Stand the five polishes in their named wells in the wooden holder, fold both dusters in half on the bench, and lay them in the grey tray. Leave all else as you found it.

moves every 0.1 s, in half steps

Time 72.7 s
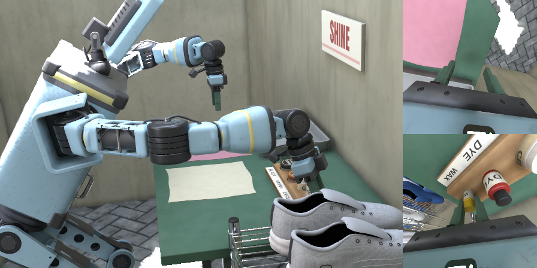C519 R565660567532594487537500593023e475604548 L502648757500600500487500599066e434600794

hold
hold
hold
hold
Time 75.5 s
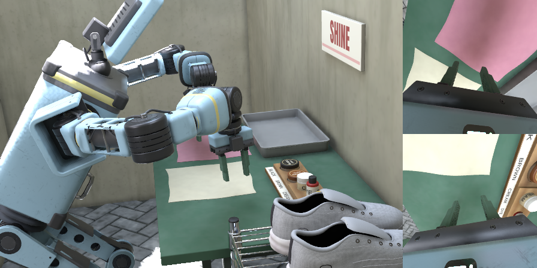C519 R511653600506600494593496535050e465598538 L493654685500600501590500543050e466600758

R434516544509530506500 L489506423498536500500
R441514540509526506500 L489506425498534500500
R451512532507520506500 L491506434500532500500e516498440
R466508523505514505500 L493504451500524500500
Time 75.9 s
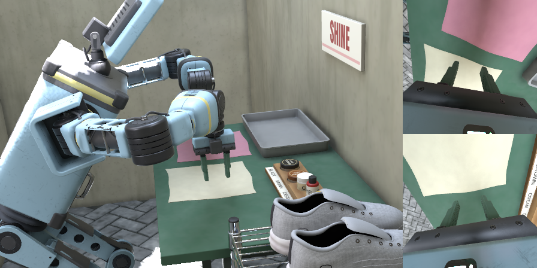C519 R499656608502600498598499518050e465599538 L491655671500600500598500522050e471601744

R480504514503510503500 L497502470500514500500
R490504508 L497504487
hold
L500500500
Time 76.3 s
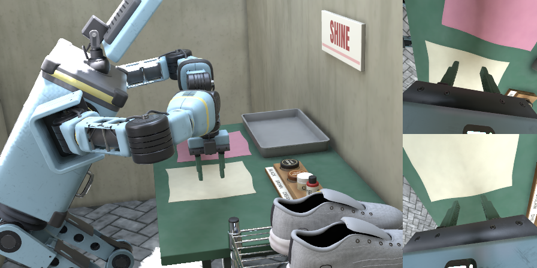C519 R495657610500600500599500512050e465598539 L490656666500600501599500513050e472601740

hold
hold
hold
R500510500e502514500 L500510500
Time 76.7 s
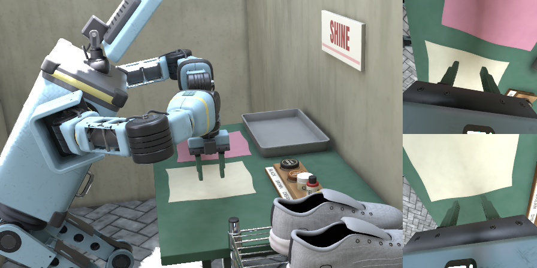C519 R495657610500600500599500512050e465598539 L490656666500600500599500513050e472601740

R498524500e502516500 L500522500500502500500
R498540501500502500500 L500538500
R500548502 L500548500498502500500
R500552502 L500552500
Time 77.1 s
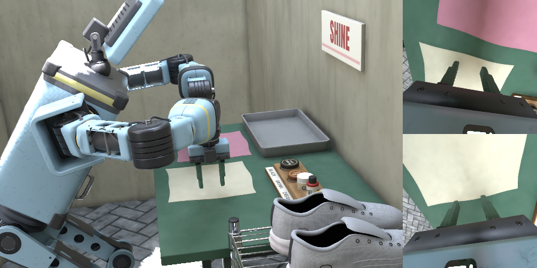C519 R495664610500600500599500512050e466602539 L490663666500600500599500511050e473606741

R500544500 L500544500
R500532500 L500530500
R500520500 L498520500
R500510500 L500508500
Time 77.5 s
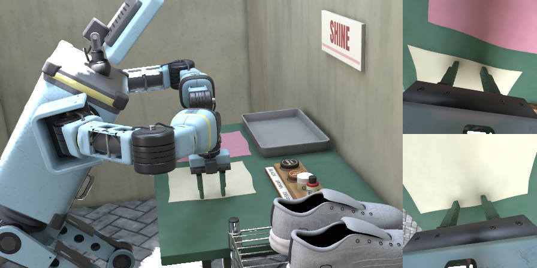C519 R494671610500600500599500512050e467605539 L490670666500600500599500511050e473610741

hold
hold
R500508500500502500490 L500504500502502500490
R500508500500502500490 L500504500502502500490
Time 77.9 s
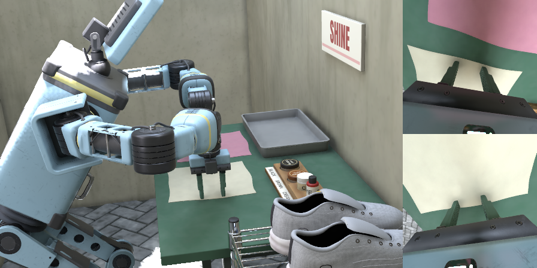C519 R494671610500600500599500511050e467605539 L490670666501600500599499511050e473610741

R500508500500502498490 L502504500500500502490
R502508500500500498490 L502504500500500502490
R504508501500500500490 L500504500500500500490
R504508499500500500490 L500504500500500500490
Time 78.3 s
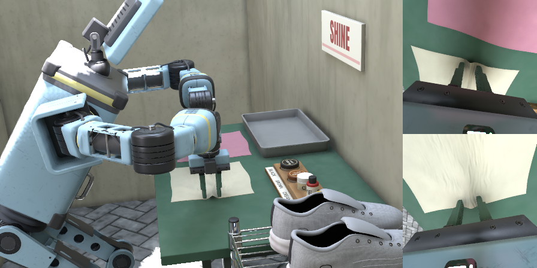C519 R494671611499600500599501511030e467605539 L490670666501600500599499511026e473610741

R504508499500500498490 L500504500500500502490
R500508498500500498490 L500504500500500502490
R500508498500500500490 L500504500500500500492
R502508499500500500493 L500504500500500500494
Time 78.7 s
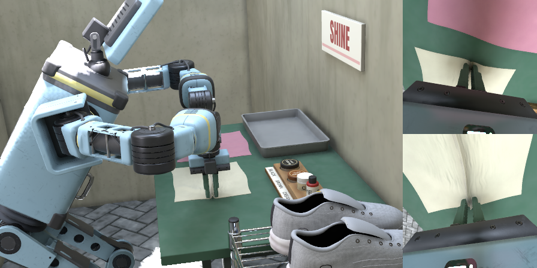C519 R494671611500600500599500511012e467606539 L490670665500600500599500511008e473610741

R502508499500500500494
L502504500502500500495
R500504498 L500502502
R494492499 L494490501
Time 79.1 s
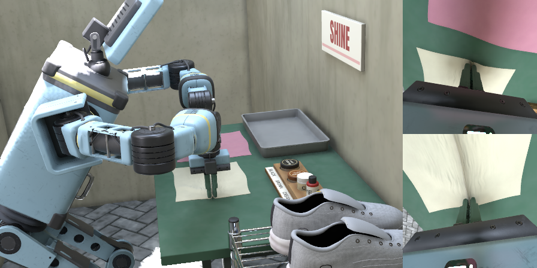C519 R494671611499600500599500511004e467606539 L490670665501600500599499511002e473610741

R486472497 L485470501e499480506
R472440495500500498495e482472488 L473438500e497460505
R460414495 L461414499e494448507
R457402492 L455402500e493442504
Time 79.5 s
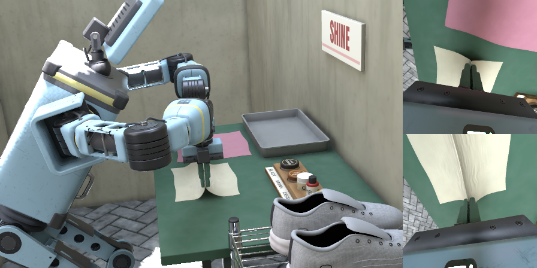C519 R489659610501600501599499511002e463601536 L485658665501600500599499511002e472603741

R457404492 L456406502
R465420492 L467420502
R477444493498500501500 L479444503
R501482494 L501482504
